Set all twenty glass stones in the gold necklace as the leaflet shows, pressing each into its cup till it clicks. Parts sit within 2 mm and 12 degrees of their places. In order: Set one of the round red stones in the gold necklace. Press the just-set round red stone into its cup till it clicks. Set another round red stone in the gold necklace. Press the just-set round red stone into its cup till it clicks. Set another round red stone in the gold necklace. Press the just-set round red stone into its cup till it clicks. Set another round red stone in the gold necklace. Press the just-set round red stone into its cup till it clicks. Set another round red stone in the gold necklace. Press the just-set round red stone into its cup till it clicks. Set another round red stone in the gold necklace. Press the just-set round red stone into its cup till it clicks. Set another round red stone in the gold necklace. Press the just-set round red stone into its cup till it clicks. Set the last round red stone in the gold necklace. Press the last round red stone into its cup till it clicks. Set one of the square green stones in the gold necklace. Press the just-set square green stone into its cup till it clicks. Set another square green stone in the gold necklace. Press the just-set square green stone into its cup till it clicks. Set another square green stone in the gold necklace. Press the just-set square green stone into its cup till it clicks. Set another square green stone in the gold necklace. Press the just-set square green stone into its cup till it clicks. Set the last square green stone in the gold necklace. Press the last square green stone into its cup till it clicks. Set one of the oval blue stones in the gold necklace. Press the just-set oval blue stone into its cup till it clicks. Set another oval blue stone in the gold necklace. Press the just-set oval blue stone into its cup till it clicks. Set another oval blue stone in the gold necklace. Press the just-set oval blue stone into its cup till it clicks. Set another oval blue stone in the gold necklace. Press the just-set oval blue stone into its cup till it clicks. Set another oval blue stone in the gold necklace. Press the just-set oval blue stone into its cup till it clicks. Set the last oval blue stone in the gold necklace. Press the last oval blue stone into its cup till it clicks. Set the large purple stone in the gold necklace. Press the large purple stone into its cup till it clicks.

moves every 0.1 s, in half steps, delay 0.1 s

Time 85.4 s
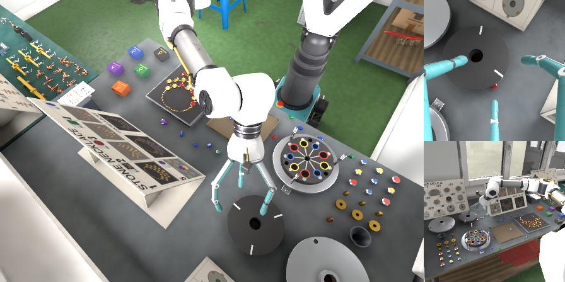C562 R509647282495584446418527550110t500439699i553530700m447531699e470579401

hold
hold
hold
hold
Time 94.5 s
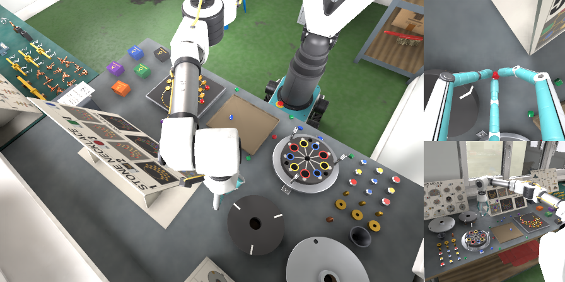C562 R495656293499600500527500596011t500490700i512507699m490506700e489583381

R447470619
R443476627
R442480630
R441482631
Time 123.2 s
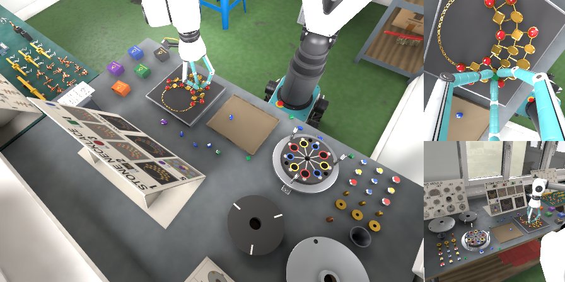C562 R476652390500600500565500576010t500491699i510506699m488507700e451582475

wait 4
R504496499
hold
hold
R503498500
hold
hold
R503508500499502498500
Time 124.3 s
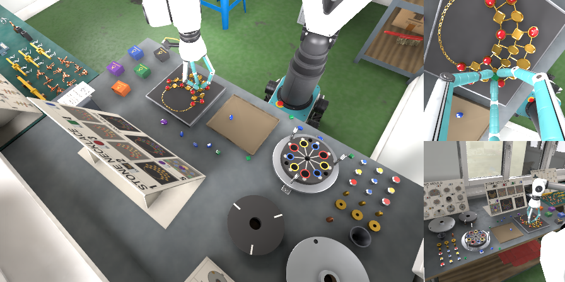C562 R476652390500600500565500576010t500491699i510506699m488507700e451582475

R501518502
R501524502
R501520502
R503512500
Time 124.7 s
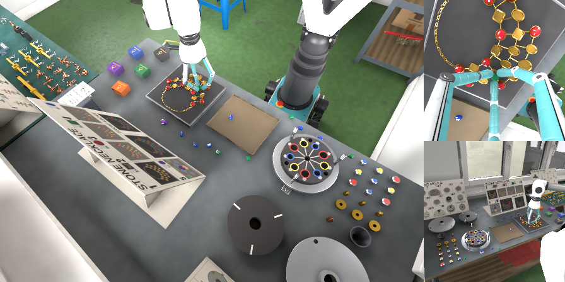C562 R476655390501600500565500576010t500491699i510506699m488507700e451582475

hold
hold
hold
Rt500501500i497499499m503499499
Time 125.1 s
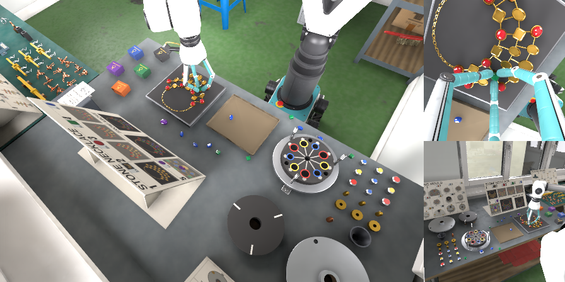C562 R476656390500600500566500576010t500491699i510506699m488507700e451583475

Rt500501500i500500501m501500500
Rt500499500i501501500m499501500
Rt500498500i502501500m499501500
Rt500497500i503502500m498501500
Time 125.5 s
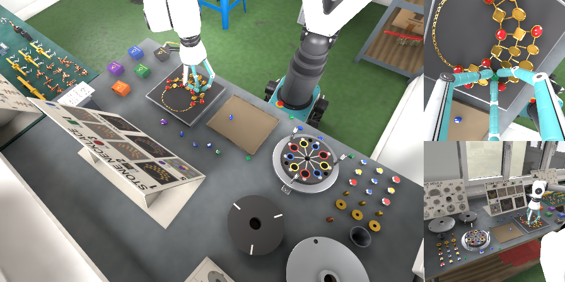C562 R476656390500600500565500576012t500490699i511506699m486507700e451583475

hold
Rt500497500m500501500
Rm502499500
R502492499t500498500
R503482500
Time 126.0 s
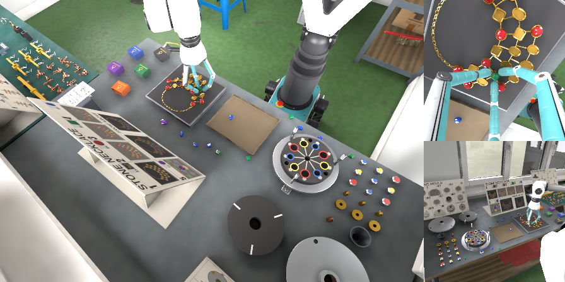C562 R476656390500600500565500576018t500486699i513508699m486508700e451583475

R503476500
R507478502
R507484502
hold
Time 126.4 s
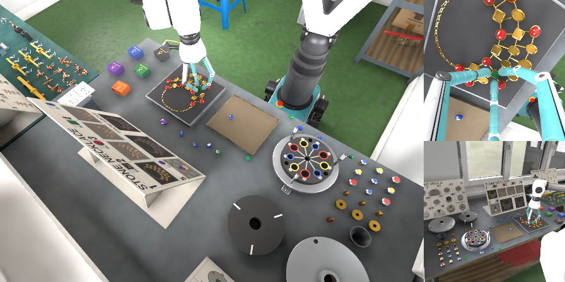C562 R476654390500600500565500576017t500485699i513508699m487507700e451582476

hold
hold
hold
Rt500505500i496498500m505497500
hold
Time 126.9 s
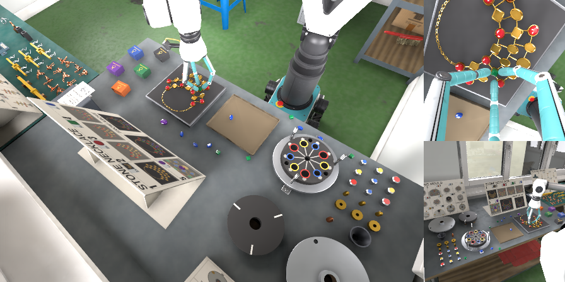C562 R477653390500600500565500576017t500486699i513508699m487507700e451582476

R501500502t500505500i496498500m505497499
R501502502t500505500i496498500m505497499
R501508502t500505500i496498500m505497500e501496504
R503512500t500505500i496497500
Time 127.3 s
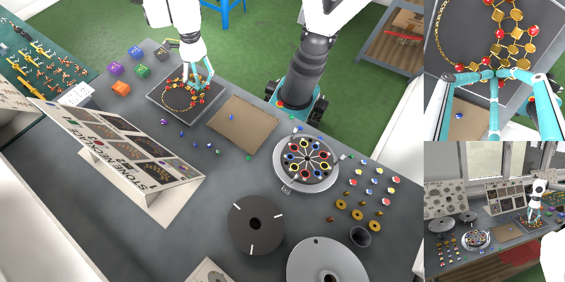C562 R477653391500600500565500576002t500493700i508505699m494503699e451582476

Rt500504500i496497500m503498500
R503506500i496497500m501499500
Rt500508497i491494496m510494496
Rt500508496m511494495
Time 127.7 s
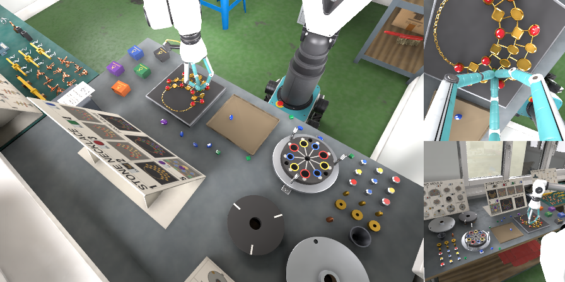C562 R477654391500600500565500576000t500496700i506504700m494503700e451582476

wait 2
R504496492501490502500t500506498i491495496m510494496
R506486478501480502500t500500499i497498498m504497498
R514480452498468501500t500488500i508504499m492504499
R521474427498460501500t500480500i515508500m483508500
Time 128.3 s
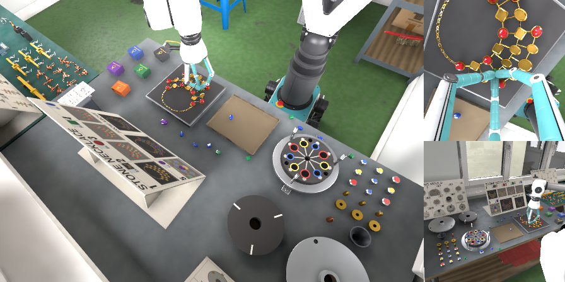C562 R477653389500600500561500579000t500494699i506504699m495503699e451581474

R528476410500454500500t500482501i515509501m484509501
R528480397500450500500
R531486390500448500500
R531490387498448501500
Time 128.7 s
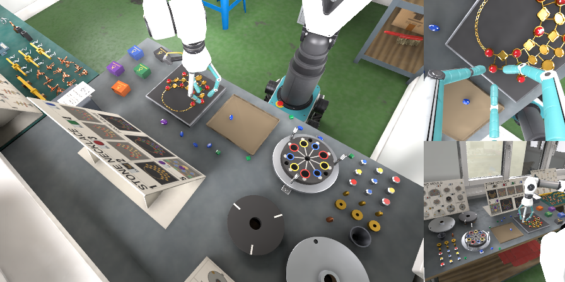C562 R481650375500600500540499592037t500475700i522512699m479512700e450580460

R531494387498448501500
R530498386498450501500e518494390
R530500386498450501500e523494391
R530502386498448501500
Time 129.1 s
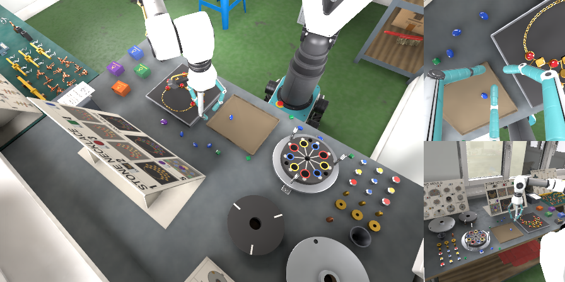C562 R485650357500600501513499599038t500475700i522513699m479512700e452579441

R531506387498448501500
R529512389498448501500
R528518394497450500500
R526522404497452500500
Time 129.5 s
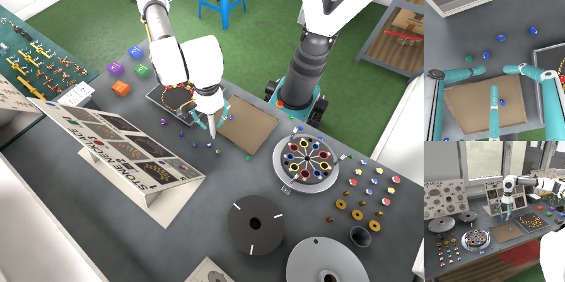C562 R489651339500600501485499599038t500475700i522513699m479512700e457579424

R522528426498456501500
R515528449498464501500
R510522473498476501500
hold
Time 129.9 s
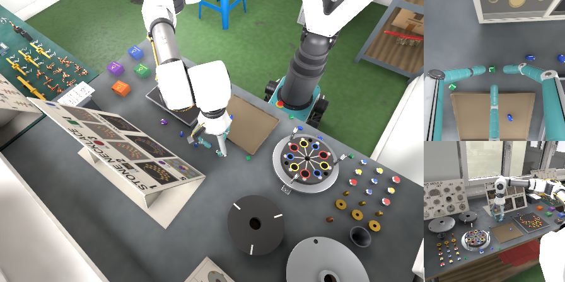C562 R493656328500600501463499593038t500475700i522513699m479512700e462581412

hold
hold
R503498500500498500500
hold
hold
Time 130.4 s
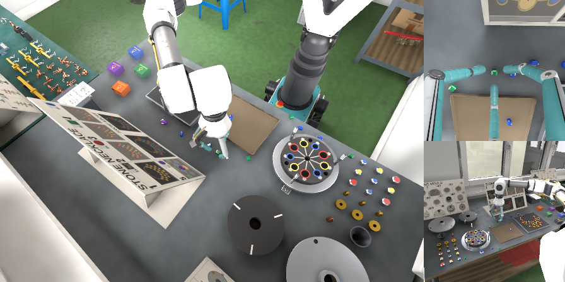C562 R493657327500600500459500591038t500475700i522513699m478512700e463582411

hold
R503510500t500503500i498499500m503499500
R503520500t500505500i496498500m505497500
R503528500t500506500i496498500
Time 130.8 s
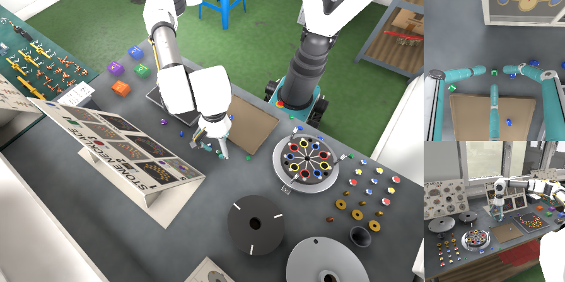C562 R493657327500600500459500591035t500476700i521512699m480512700e463582411

R503526500t500505500i496498500m505497500
R503518500t500505500i496498500m505497500
Rt500505500i496498500m505497500
R503502500t500505500i496497500m505497500
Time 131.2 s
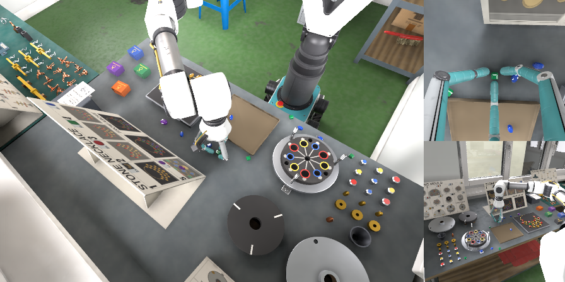C562 R493662327500600500459500591021t500484700i516509699m487508700e463584411

R503498500t500505500i496497500m505497500
Rt500505500i496497500m505497500
Rt500506500i496498500m505497500
Rt500504498i496498498m506496497
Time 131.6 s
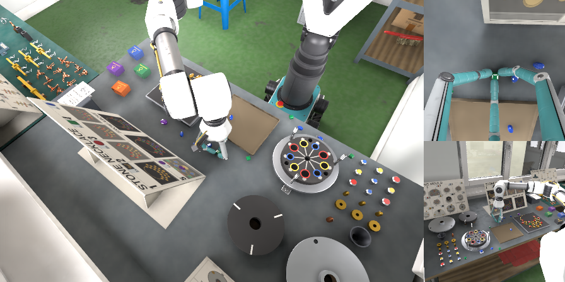C562 R493662327500600500459500591013t500489700i512507700m489507700e463584411

R500498500t500505497i492495496m509495496
Rm509495496
Rt500503499i493496498m506498498
Ri494496498
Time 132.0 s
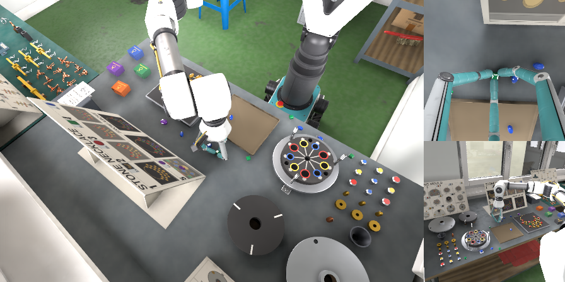C562 R493662327500600500459500591011t500490699i512507699m490505699e463584411

hold
Ri495496498
R503490500i495497498m506499498
R504482502
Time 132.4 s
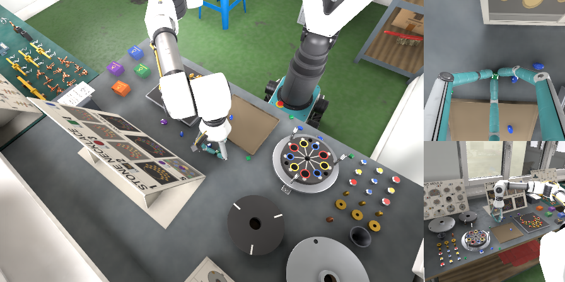C562 R493662327500600500459500591011t500489699i512507699m490505699e463584411

R502468509
R496460521500498500500t500503499m505498498
R486454548500496500500
R473452575500494500500
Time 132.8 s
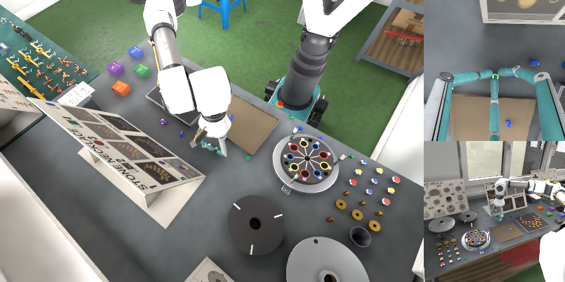C562 R492657328500600500458500591011t500490699i513507699m491506699e462583412

R464458602500494500500m505499499
R458464621500494500500e454484616
R455474628500492500500t500502500
R455480633
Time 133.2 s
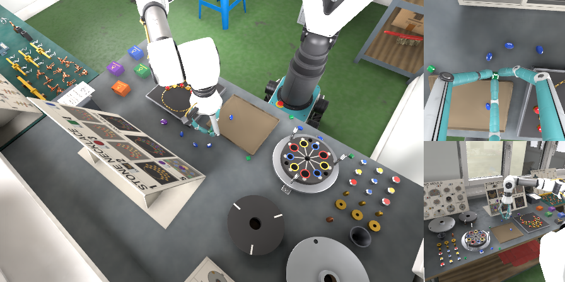C562 R486651343500600499455501590011t500490699i513507699m490506700e456580425

R455488633502492499500
R455492633503492500500
R455498628503492500500
R459502620503494500500
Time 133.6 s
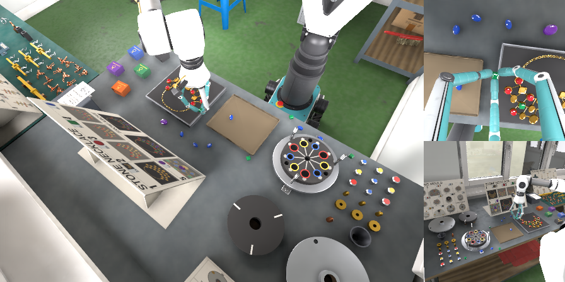C562 R478650364500600499452501587012t500489700i513507699m490506700e451579446

R467508597502494499500
R476510572
R488510544
hold
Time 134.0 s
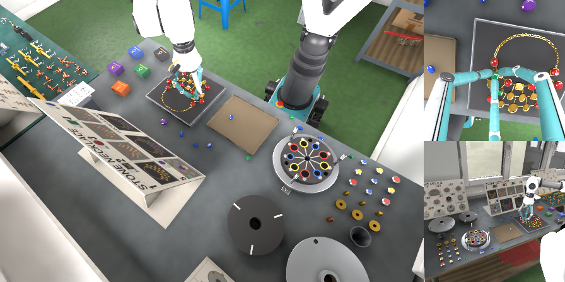C562 R473651379500600499449501586012t500489700i513507699m490506700e450581464

hold
hold
R501498502501500502500
hold
hold
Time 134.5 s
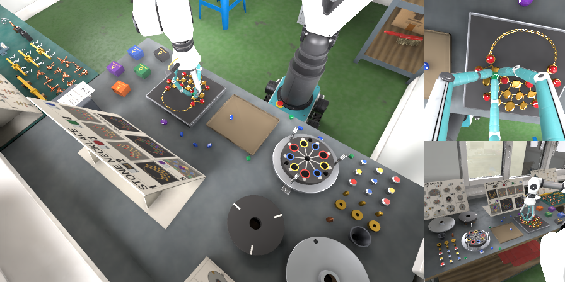C562 R472652381500600500449500586012t500489700i513507699m490506700e450582467

R503506500500502500500
R503516500500504500500
R503522500
R501522502
